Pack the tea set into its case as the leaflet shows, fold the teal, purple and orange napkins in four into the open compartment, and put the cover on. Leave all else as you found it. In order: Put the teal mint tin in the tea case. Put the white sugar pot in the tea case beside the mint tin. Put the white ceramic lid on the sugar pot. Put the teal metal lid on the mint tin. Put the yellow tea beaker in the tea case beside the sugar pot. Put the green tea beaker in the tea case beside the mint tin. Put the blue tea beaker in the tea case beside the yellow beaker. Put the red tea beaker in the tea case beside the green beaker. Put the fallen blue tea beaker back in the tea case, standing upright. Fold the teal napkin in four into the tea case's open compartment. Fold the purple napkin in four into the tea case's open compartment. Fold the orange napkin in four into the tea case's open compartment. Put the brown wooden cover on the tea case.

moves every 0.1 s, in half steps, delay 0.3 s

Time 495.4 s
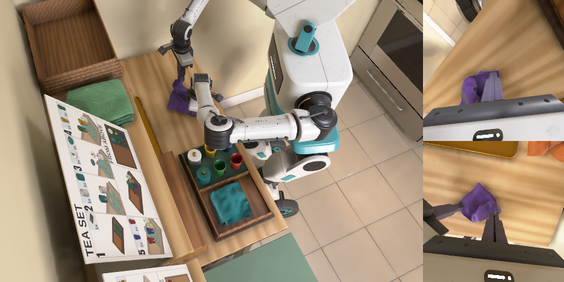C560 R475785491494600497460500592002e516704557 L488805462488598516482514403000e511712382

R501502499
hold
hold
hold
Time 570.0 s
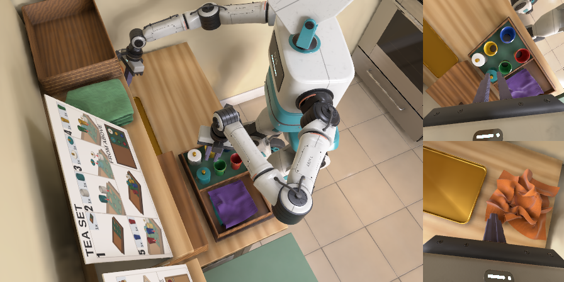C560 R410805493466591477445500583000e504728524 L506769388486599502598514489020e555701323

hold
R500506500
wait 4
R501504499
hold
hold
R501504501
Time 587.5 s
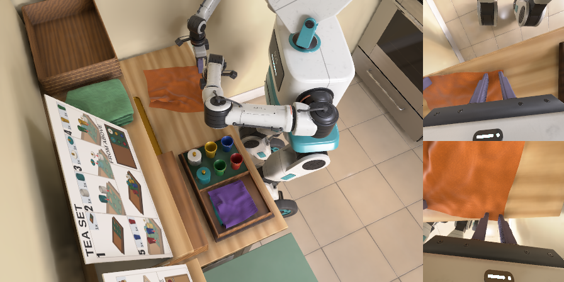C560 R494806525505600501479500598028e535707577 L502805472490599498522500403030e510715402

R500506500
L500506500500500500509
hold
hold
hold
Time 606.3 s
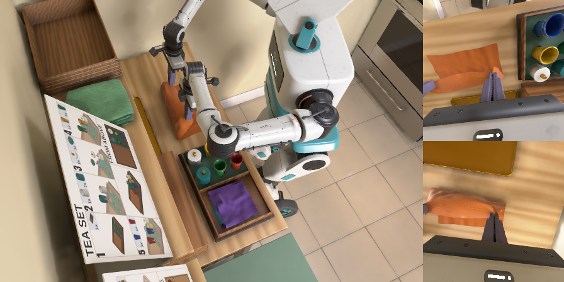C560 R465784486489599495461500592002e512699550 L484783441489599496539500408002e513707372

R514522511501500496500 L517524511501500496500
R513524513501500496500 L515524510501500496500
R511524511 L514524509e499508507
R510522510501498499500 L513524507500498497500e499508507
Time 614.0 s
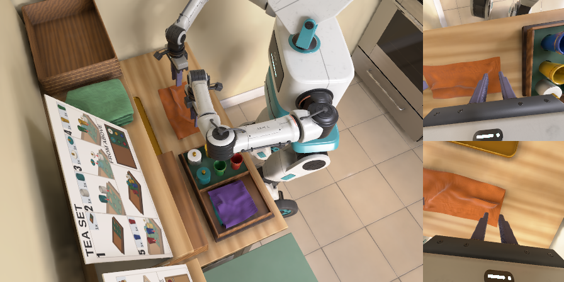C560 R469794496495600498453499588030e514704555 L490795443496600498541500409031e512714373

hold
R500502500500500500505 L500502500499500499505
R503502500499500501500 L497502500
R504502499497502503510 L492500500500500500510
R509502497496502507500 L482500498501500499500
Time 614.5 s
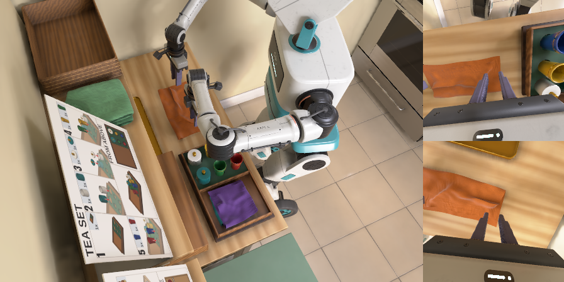C560 R468793495495600498452499588030e514703555 L490794443496600498541500409031e512713373

R511502497496502510505 L472500497501500499505
R516502496493502513500e518492524 L463502497501502499500
R520504495491504517500 L456502495503502497503
R523504492490504518500 L452502497501500496500
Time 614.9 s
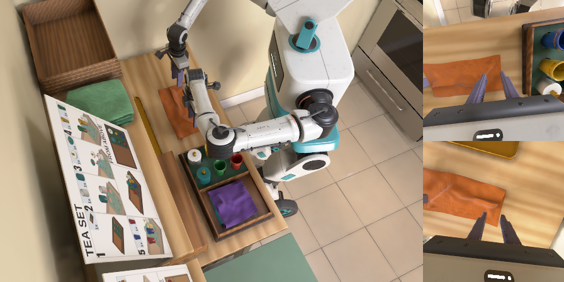C560 R470793495492600497452499588040e515704556 L488794443497600498541499409041e512714374

R524504490489504517500 L452504500
R523504486490504515500 L455504505501500499500
R523504480493502513503 L459502512
R523504469494502508500 L466502522
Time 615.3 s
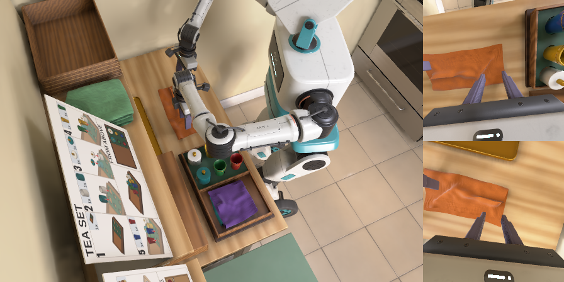C560 R474794494480598491455499589046e520703562 L479795442499600499540499409049e512715376

R523504463496502507500 L470504532500500500500
R523504458497502506500 L473506538
R523504455 L476506541
R523504455499502501500 L478504541
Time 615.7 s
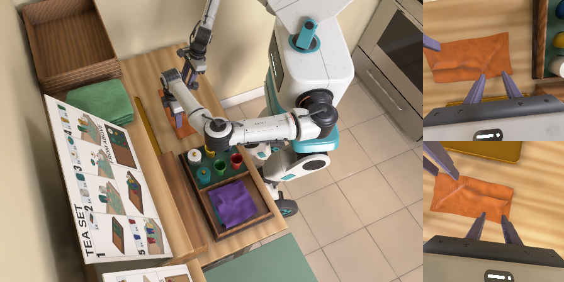C560 R479795489471595486457500590046e522705565 L470795445500600499540499409049e510716383

R522504456500502503500e473500467 L478504541
R519504462499502504500 L481504535
R514504469 L486504528
R510502479 L490504518
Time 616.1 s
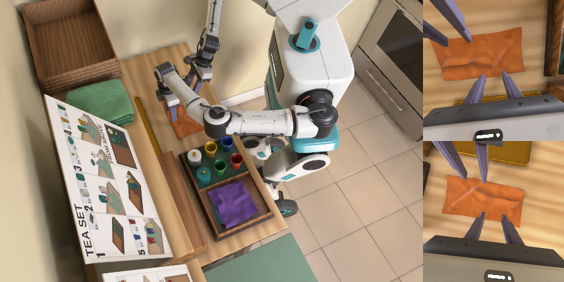C560 R483795481468594485458500591049e517707560 L465796453501600499540499409049e510718396

R504500487 L494502511
R503500494 L496500504
hold
hold
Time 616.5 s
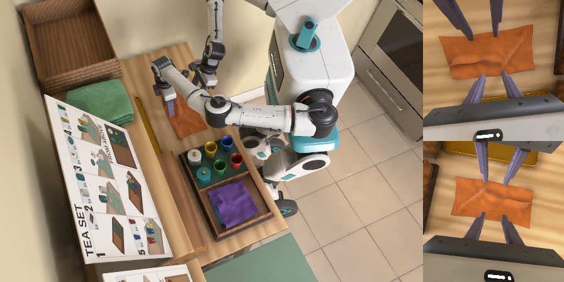C560 R487796473466593485459500591049e513708554 L462797460501600499540499409049e511719405

L500500500
hold
R500504500 L500502500
R499506501 L500506500
R499512501 L499512499
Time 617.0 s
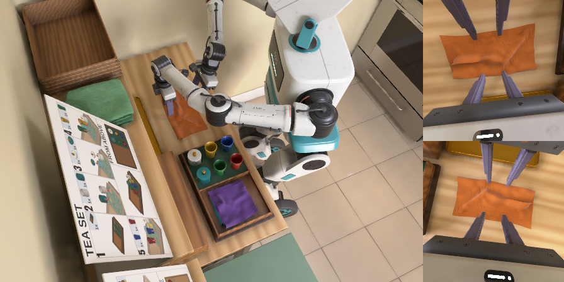C560 R487796472466593485459500591049e513708553 L461797461500600499540499409049e511719406

R501516501 L497516500
R501520501 L499518501501498501500
R500522500 L499520501
R500520500 L500520500
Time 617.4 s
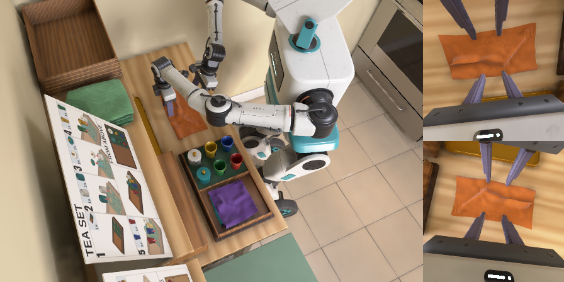C560 R487797472466593485459500591049e513709553 L461798460500600499540499409049e511720406

R500518500 L500518500
R500514500 L499512501
R500510500 L499510501
R500506500 L500508500
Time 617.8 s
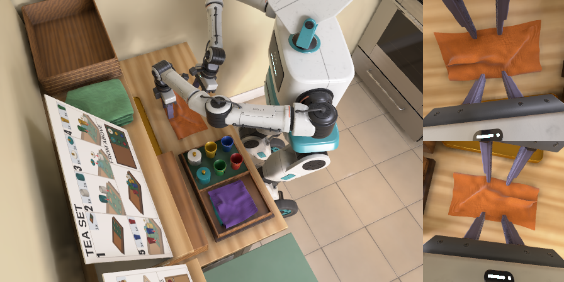C560 R487802472466593485459500591049e512711553 L461803460500600500541500409049e512722407

R500504500
hold
hold
hold
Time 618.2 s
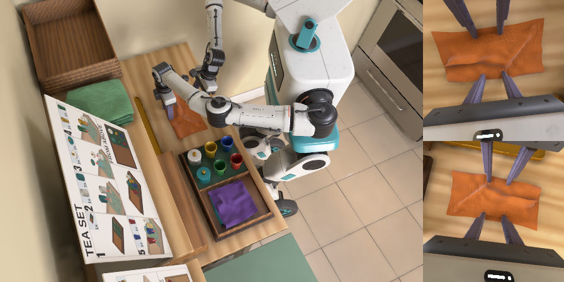C560 R487804472466593485459500591049e512713552 L461805461500600500541500409049e512723408

R500502500 L500502500
R500504500 L500504500
R500506500500500500497 L500504500
R501508501 L500504500
R501508501500500500490
R501506501500500500490 L500504500
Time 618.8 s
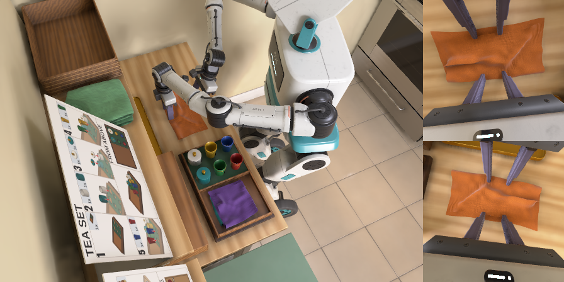C560 R487805472466593485459500591049e512713552 L461805461500600500541500409049e512723408

R501506501500500500490
R499508501500500500509 L500506500
hold
hold
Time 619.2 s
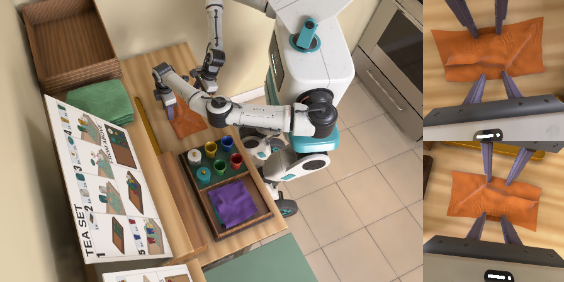C560 R487805472465592484459500591039e512714552 L461806461500600500541500409049e512724408

hold
hold
hold
R501508501500502497497 L500506500501500499496
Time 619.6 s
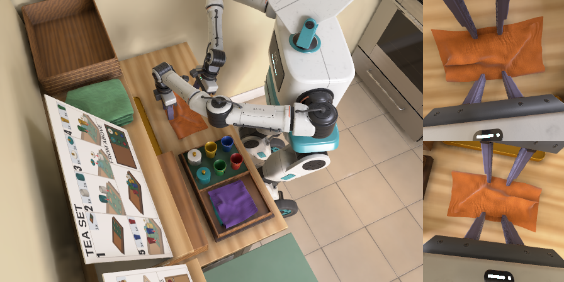C560 R487805472465592484459500591047e512714552 L461806461500600500541500409049e512724408

R501506501
L500504500
R501506501500500500500
hold
R501508501
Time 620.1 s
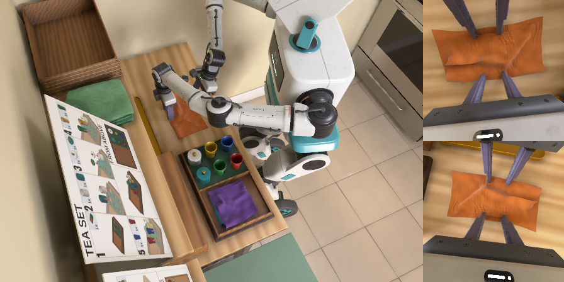C560 R487805472465593484459500591048e512714552 L461806460500600500541500409045e512724408

R501508501501500499496 L500506500500500500496
hold
hold
hold
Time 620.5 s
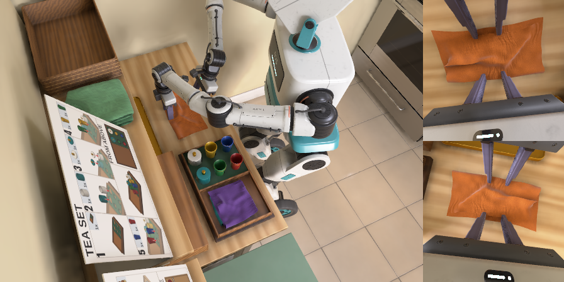C560 R487805472465592484459500591041e512714552 L461806461500600500541500409041e512724408

R501506501499500499497 L500506500501500501497
L500504500
R500508503501500499500
hold
R500508503501500499496 L499506501500500500496
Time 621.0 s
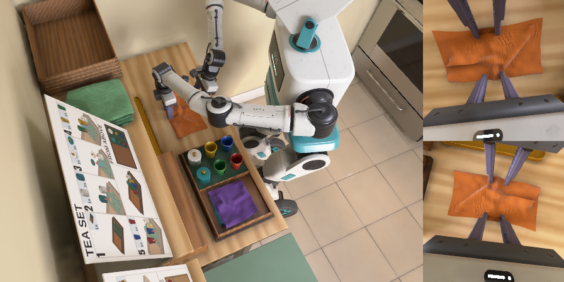C560 R487805472465592484459500591038e512714553 L461806461500600500541500409038e512724408

R500506503
hold
L500504500
R501506501500500500497 L500504500501500499497
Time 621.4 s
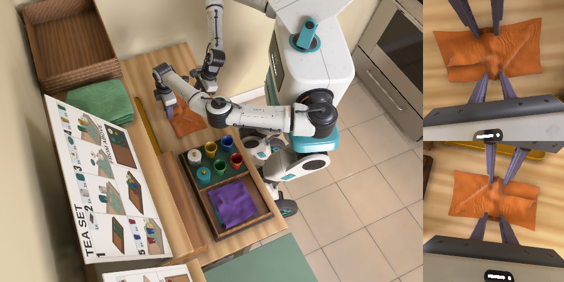C560 R487805472465592484459500591034e512714552 L461806461499600500541500409034e512724407

hold
hold
hold
L499506501
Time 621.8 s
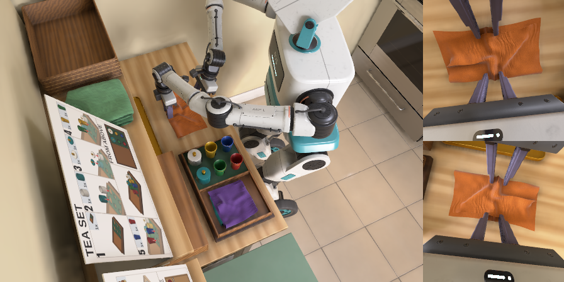C560 R487805472465592484459500591031e512714553 L461806460500600500541500409032e512724408

R500508500
hold
hold
R501506501 L500506500
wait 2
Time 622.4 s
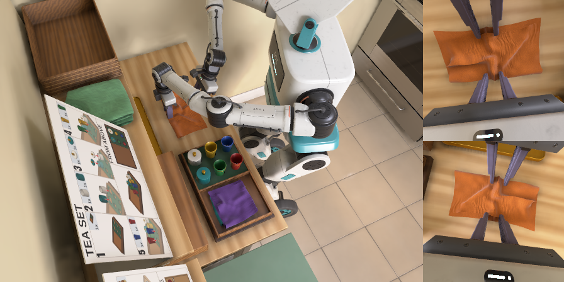C560 R487805472465592484459500591031e512714552 L461806461500600500541500409032e512724408

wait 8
R500508503
hold
hold
R501506501
hold
hold
hold
hold
hold
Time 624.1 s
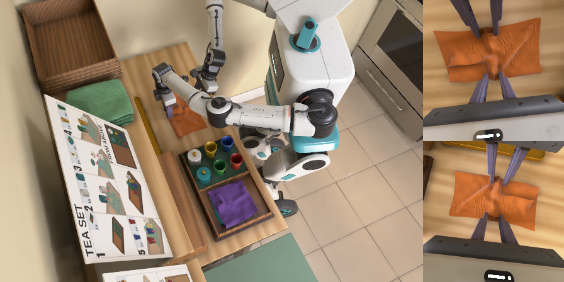C560 R487805472465592484459500591031e512714553 L461806461500600500541500409032e512724408

hold
R500508500
hold
R500506503
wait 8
R500508500
hold
hold
R500506503
L500508500
hold
L500506500
hold
R500508500
hold
R501508501500502497496 L500506500500498500496
R500506503
L500506500500500500500
R500506500500500500500
hold
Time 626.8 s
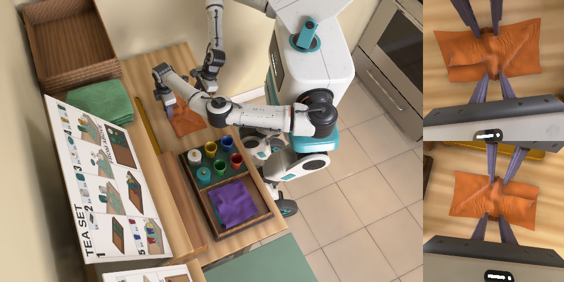C560 R487805472465592484459500591031e512714553 L461806461500600500541500409032e512724408

L500508500
R501508501501500499497 L500508500500500500496
hold
L500506500
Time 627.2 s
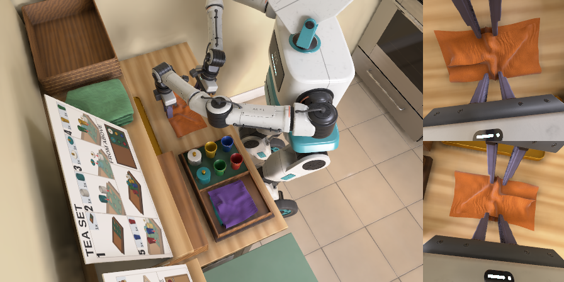C560 R487805472465592484459500591027e512714553 L461806461500600500541500409028e512724408

R501506501
R501506501500500500496 L499508499500500500497
hold
L500506500500500500497
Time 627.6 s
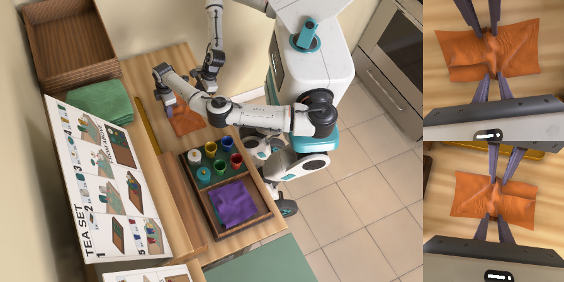C560 R487805472465593485459500591024e512714552 L461806461500600500541500409024e512724408

hold
R499508501500500497497 L500506500500500500497
R499508501500500497497
R500506503500500500497
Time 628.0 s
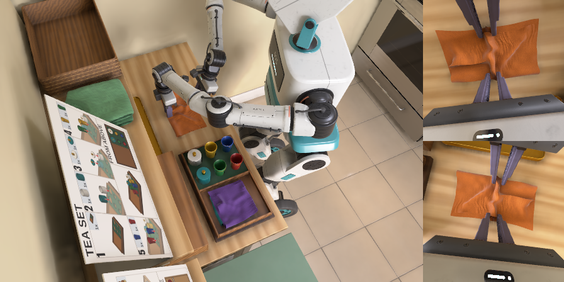C560 R487805472465592484459500591021e512714552 L461806461500600500541500409019e512724408

L500508500
R500506500501500499497 L500508500501500499497
hold
R500508500500500500497 L499506499500498500495
